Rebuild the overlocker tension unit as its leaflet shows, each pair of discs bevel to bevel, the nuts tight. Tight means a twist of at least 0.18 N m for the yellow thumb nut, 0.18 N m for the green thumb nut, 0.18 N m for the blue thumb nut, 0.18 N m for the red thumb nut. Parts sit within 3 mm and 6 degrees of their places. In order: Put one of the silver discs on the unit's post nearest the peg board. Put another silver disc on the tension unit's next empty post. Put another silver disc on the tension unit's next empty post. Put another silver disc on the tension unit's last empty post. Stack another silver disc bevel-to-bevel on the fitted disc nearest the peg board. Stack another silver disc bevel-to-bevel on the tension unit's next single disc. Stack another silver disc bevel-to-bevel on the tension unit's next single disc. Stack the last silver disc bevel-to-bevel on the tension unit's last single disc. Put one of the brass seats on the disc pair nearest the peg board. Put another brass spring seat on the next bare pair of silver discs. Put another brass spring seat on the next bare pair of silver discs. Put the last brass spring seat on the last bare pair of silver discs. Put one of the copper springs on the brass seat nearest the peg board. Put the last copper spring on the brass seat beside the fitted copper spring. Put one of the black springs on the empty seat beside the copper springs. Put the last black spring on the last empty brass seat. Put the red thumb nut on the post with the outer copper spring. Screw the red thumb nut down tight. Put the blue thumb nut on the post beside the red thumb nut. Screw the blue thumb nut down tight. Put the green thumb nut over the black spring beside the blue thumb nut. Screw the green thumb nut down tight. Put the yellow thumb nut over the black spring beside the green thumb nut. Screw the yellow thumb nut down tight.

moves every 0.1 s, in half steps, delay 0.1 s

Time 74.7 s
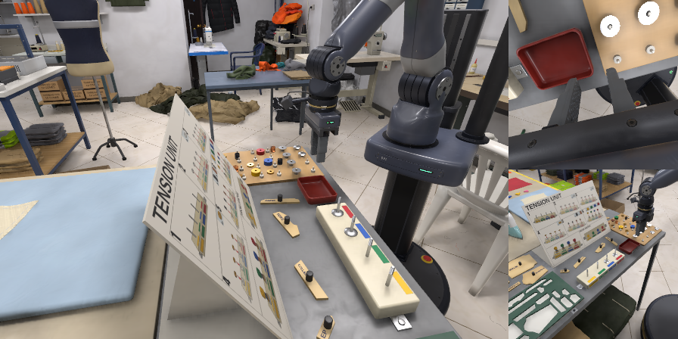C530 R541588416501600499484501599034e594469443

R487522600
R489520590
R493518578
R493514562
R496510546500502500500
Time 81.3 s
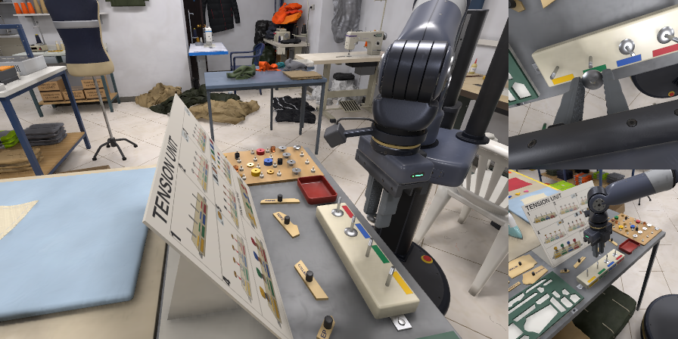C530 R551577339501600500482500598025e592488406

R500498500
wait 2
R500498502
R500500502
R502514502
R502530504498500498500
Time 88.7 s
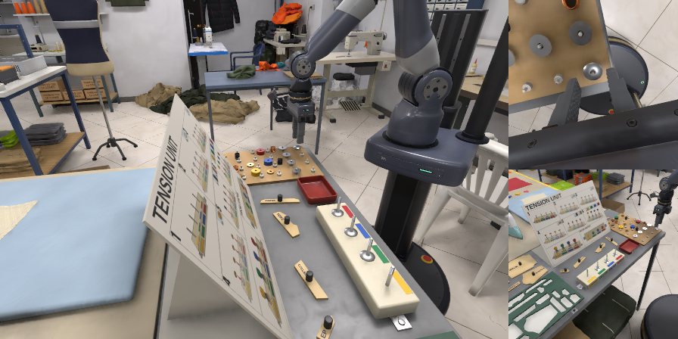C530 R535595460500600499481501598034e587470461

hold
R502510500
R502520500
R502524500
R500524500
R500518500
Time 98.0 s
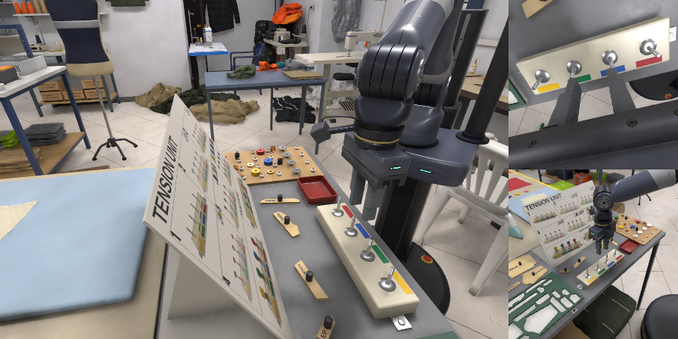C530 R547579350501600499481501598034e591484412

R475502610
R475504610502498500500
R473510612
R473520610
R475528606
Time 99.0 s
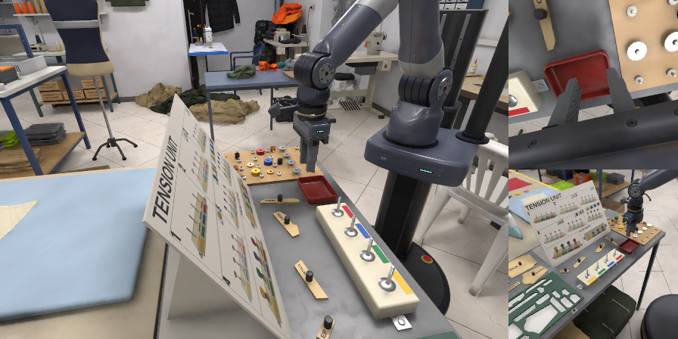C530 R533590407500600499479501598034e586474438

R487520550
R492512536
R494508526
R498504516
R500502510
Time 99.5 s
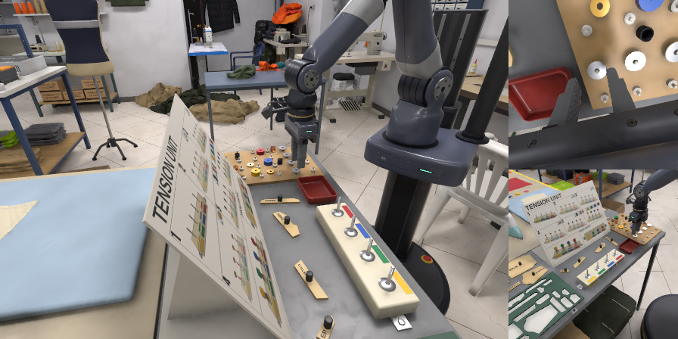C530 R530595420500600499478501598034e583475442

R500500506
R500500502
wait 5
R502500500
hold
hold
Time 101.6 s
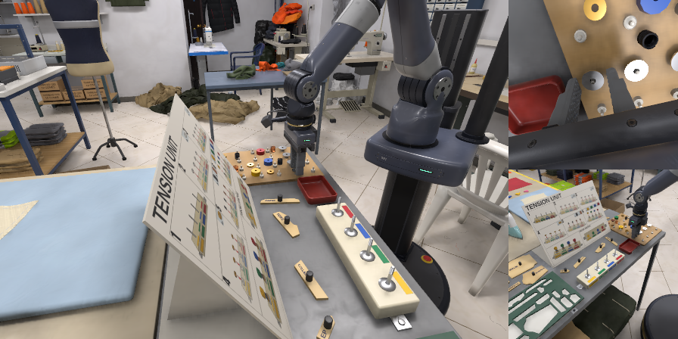C530 R530601421500600500478500598034e579477441

hold
R500498500500500500493
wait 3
R502500502500500500493
R502500502500500500504
hold
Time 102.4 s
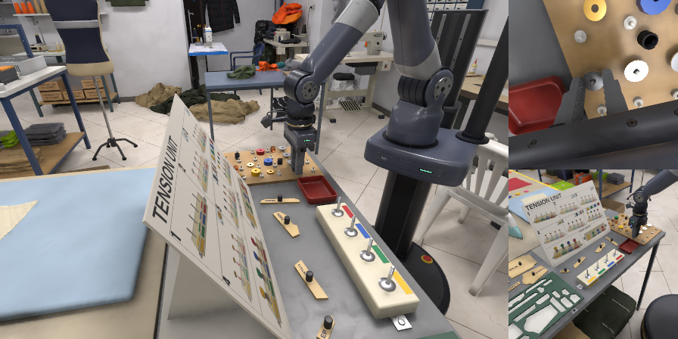C530 R530601421501600500478500598024e579477441

R500498500
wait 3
R502482500
R502464498
R506446484
R510440466500502500500
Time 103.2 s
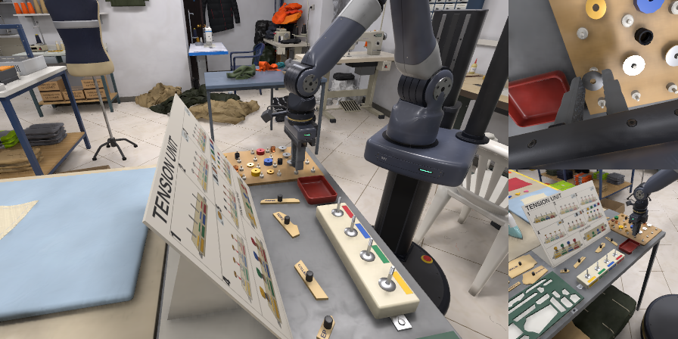C530 R530596420501600500478500598024e581476442

R521450438
R527464414500502500500
R531472402500502500500
R531474402
R531474402498502500500
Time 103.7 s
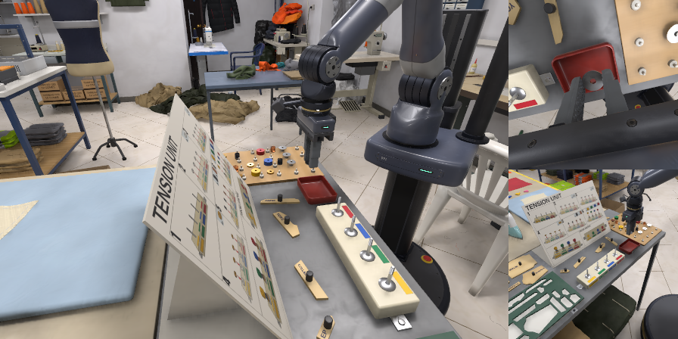C530 R536584400500600500480500598024e590473437

R529474404
R527476414498502500500
R525480428
R519484444500502500500
R514488458
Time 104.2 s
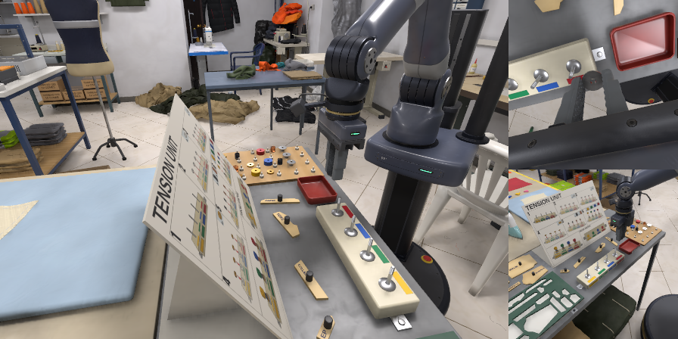C530 R543578377500600500481500598024e593474428

R510490470
R506492478
R504496488
R504498494
R502498498
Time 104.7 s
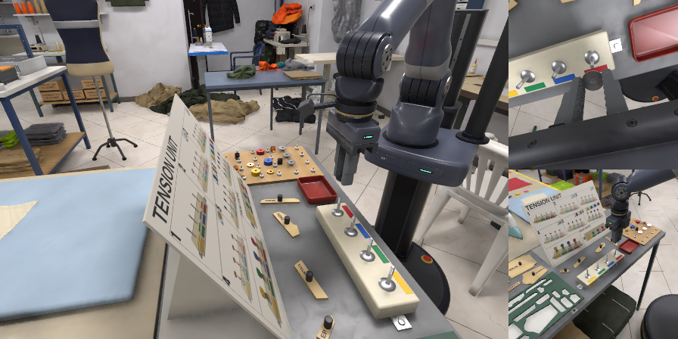C530 R545577370500600500482500598024e594476424

hold
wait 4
R500498504
hold
hold
hold
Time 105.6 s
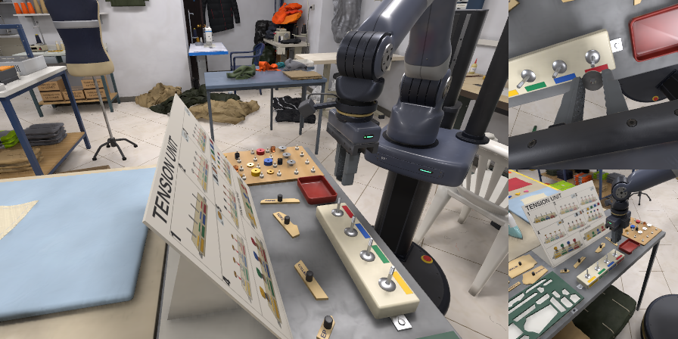C530 R545576370500600500482500598024e594476424

R500514502
R502530502
R502542502502502500500
R500542502
R500536502
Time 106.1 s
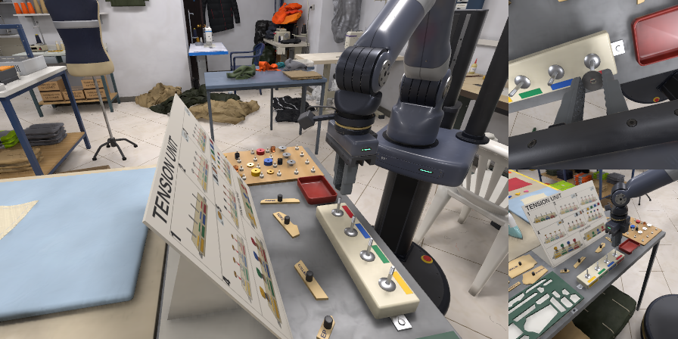C530 R545583370500600501483499598024e592477422

R500526502
R502526502
R502530502
R500534502
R500536502
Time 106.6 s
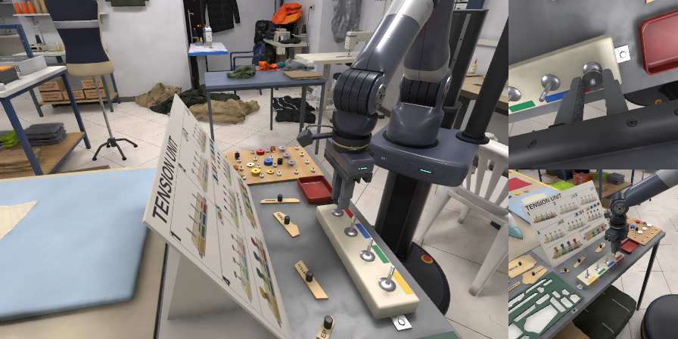C530 R545592370500600501483499598024e589481419

R500524502
R502510502
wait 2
R500498502
hold
R500498502500500498510
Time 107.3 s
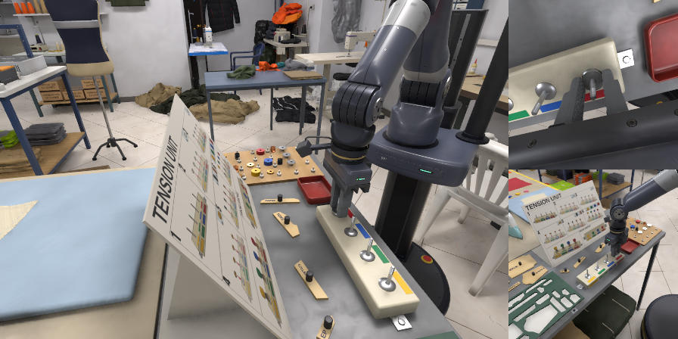C530 R545597370500600501483499599024e588483417

hold
hold
hold
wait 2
R500480502
R500458502
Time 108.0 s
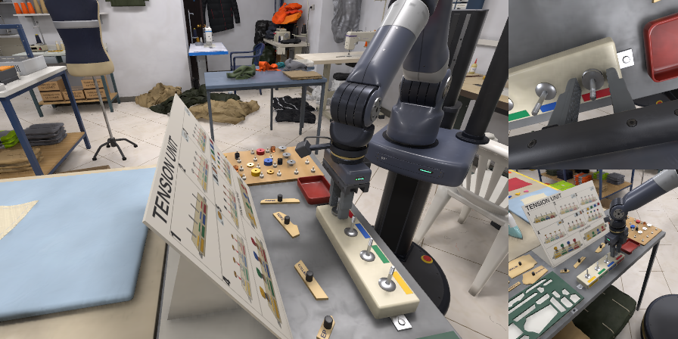C530 R545596370501600501483499598034e587483417

R500430506
R496416516
R485444550
R477486586500498500500
R471514604
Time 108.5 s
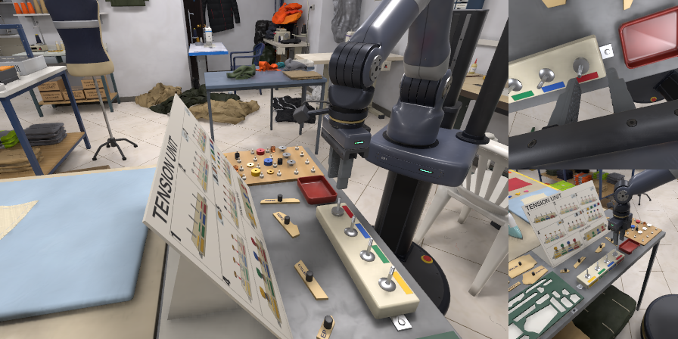C530 R543581377501600501482499598034e592476425

R471522606
R471526606500500500500
R471528606
R471528608
R471526606500500502500
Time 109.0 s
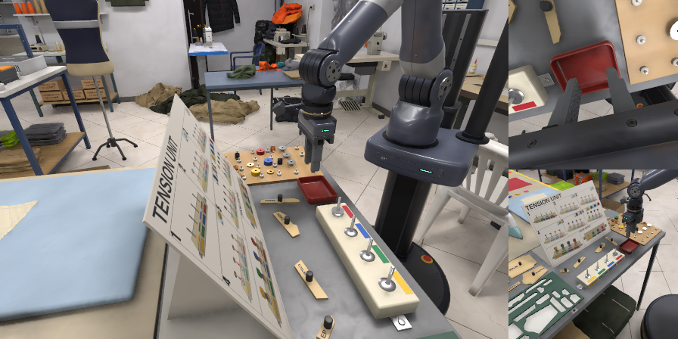C530 R535588405501600500482500598034e589473436

R473522594
R477520584500500500500
R483518568
R485514552500498500500
R490510538
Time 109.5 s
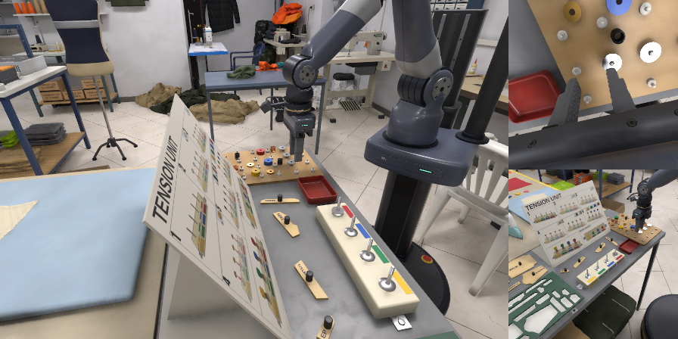C530 R529594428501600499482501598034e583473446

R494506526
R496504516
R498502510
hold
hold
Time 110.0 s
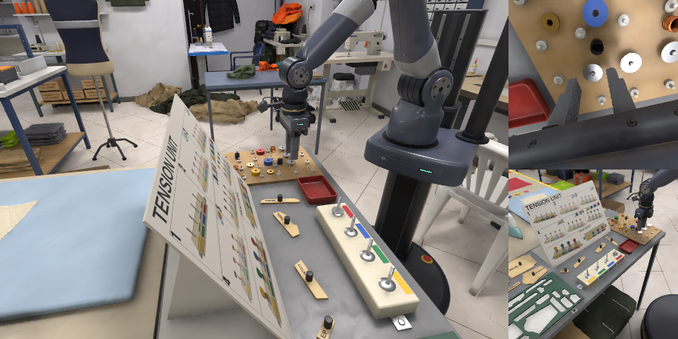C530 R527595433501600500481501598034e581474448

hold
hold
hold
R502500498
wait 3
R500506502
R500516502
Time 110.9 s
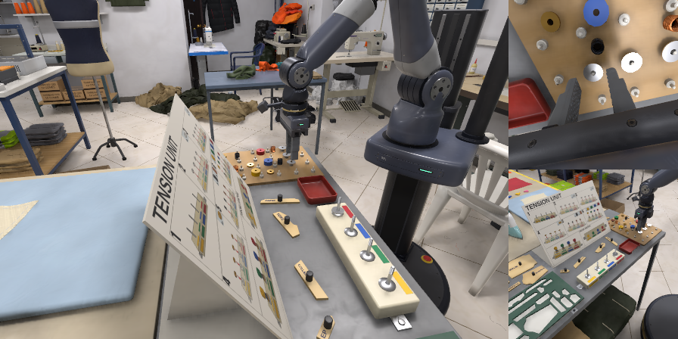C530 R527595433500600500481500598034e581474448

R502522500
R502522500
R500516500
R500508500
hold
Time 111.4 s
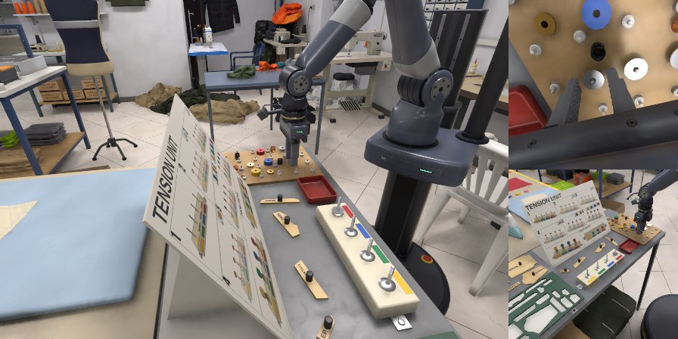C530 R527600433501600500481500598034e578476447

R502502502
R502500502500500500493
hold
R500498500500500502493
hold
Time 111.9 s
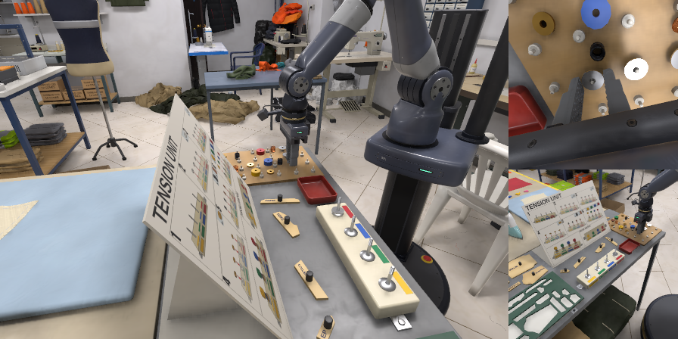C530 R527601433500600500481500598025e578477447

R500500500500500500493
hold
hold
hold
R502482500
R502462498
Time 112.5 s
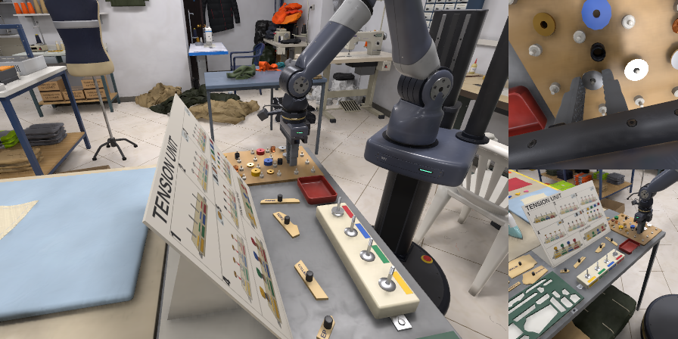C530 R527601433500600500481500598024e578477447

R506446482
R510440460
R519448430500502500500
R525464406
R527474396
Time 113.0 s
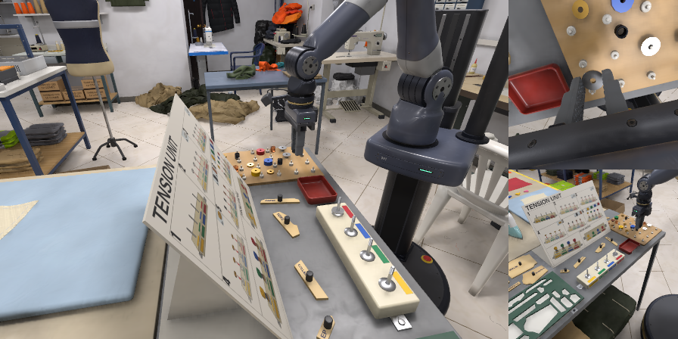C530 R530587422500600500482500598024e587472446

R527474396
R527474398
R529474398
R529476396
R527478396
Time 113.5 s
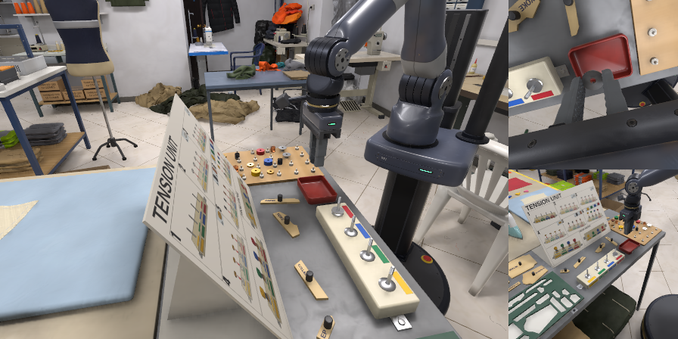C530 R538580393500600500482500598024e592472435

R527484398
R527488398
R525494406
R523496418500502500500
R519496434
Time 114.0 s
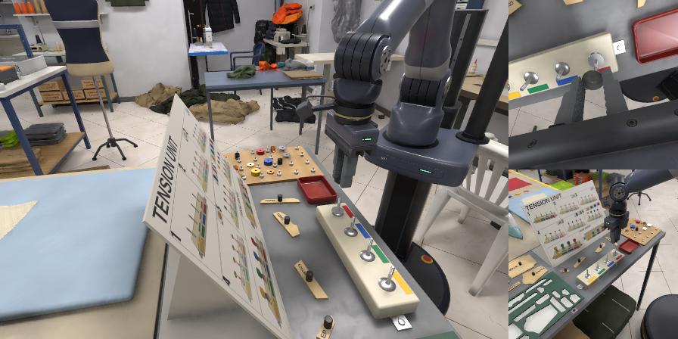C530 R545577366500600500482500598024e593477423

R515496450
R508498466498500500500
R506498476
R504498486
R504498494
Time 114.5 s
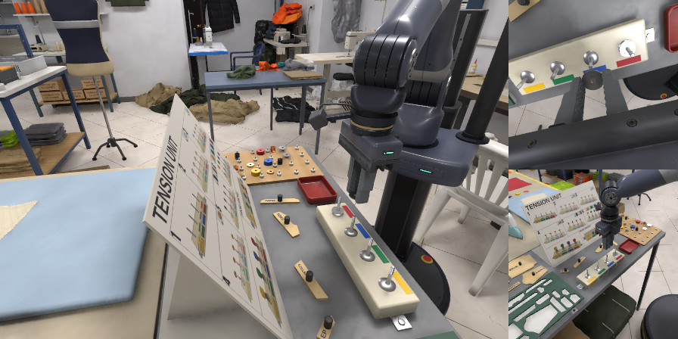C530 R548576355500600500483500598024e593481416

hold
R500498500
hold
R500498502
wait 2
R500498504
hold
R500498504
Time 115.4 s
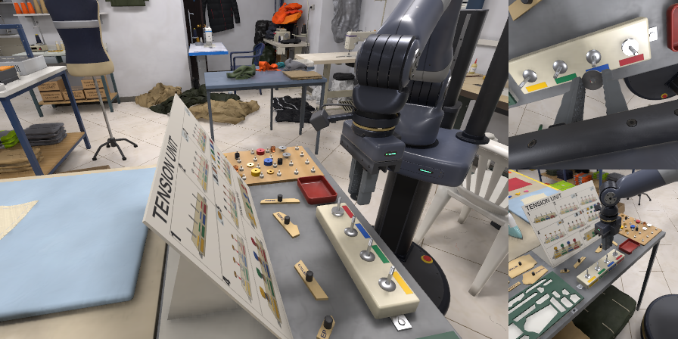C530 R548576354500600500483500598024e593481415

hold
hold
R502514502
R502530502500500498500
R502540502
R502542502
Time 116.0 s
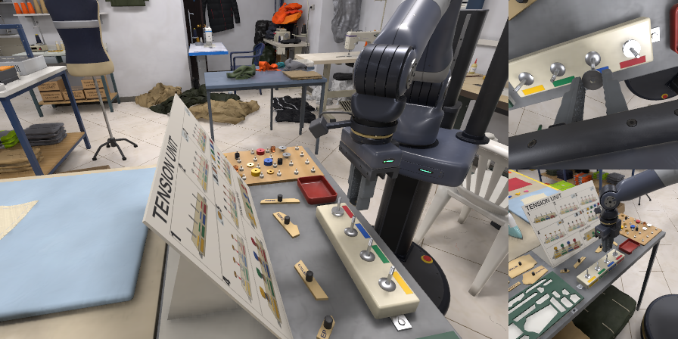C530 R548581354501600500483500598024e592482414

R502532502
R500524502
R500526504
R500532504
R502534502
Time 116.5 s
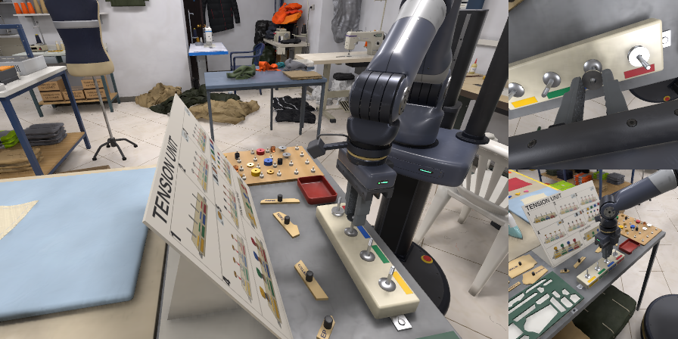C530 R548590354501600500483500598024e590485411

R502534502
R500522502
R500510502
hold
hold
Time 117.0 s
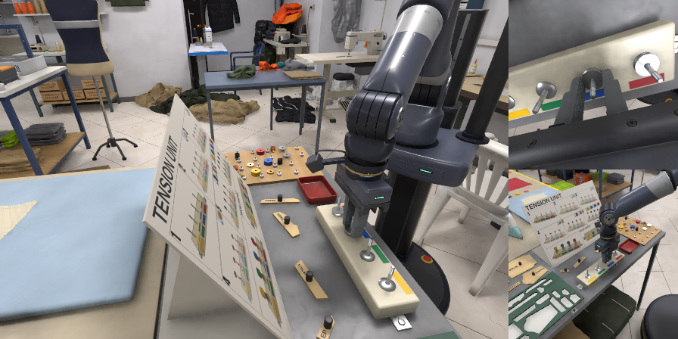C530 R548596354501600500483500598024e588488409

hold
R500498502500500500510
hold
hold
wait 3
R502482502
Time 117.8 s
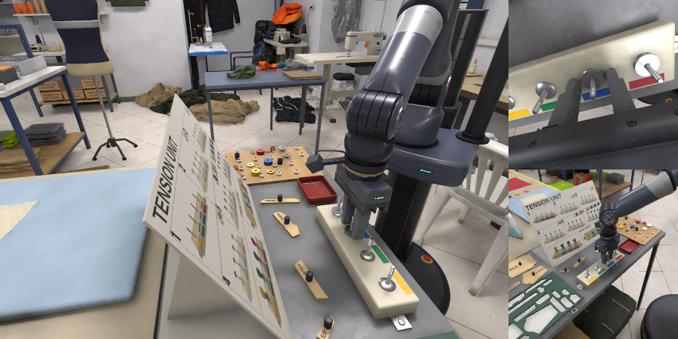C530 R548596354501600500483500598034e588488409

R500462502
R500434504
R498418512
R490432544
R481462578
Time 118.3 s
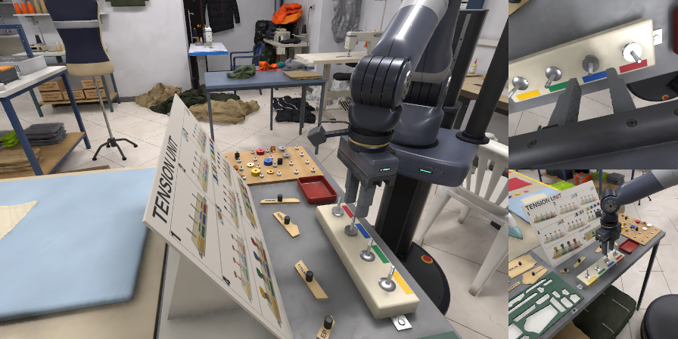C530 R548582356501600500482500598034e591483414

R475484598
R473498604
R475508604500502500500
R475512604
R475516602
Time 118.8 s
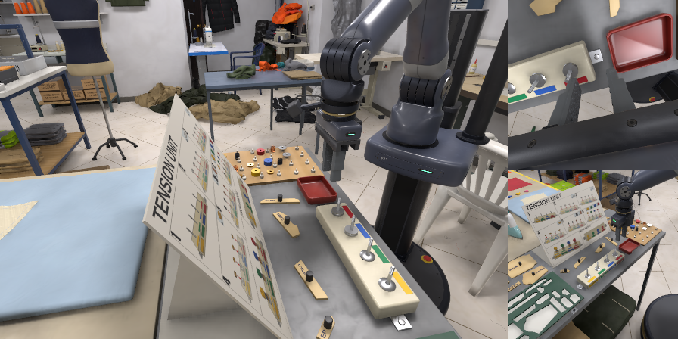C530 R541580382501600499483501599034e592475428

R475522602
R475522602
R475522602
R475524600
R475524600
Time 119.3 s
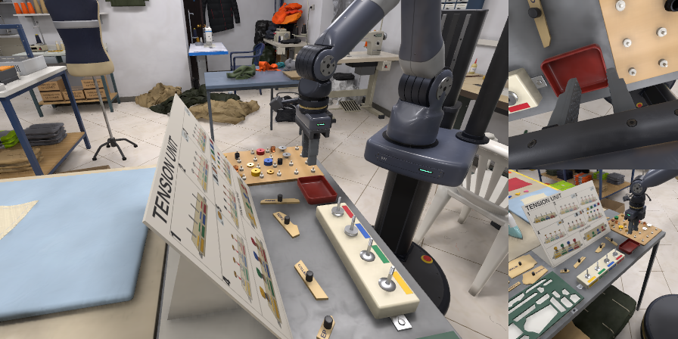C530 R534586410501600499483501599034e589472439

R477524602
R477522596500502502500
R479520586
R481518576
R485514560
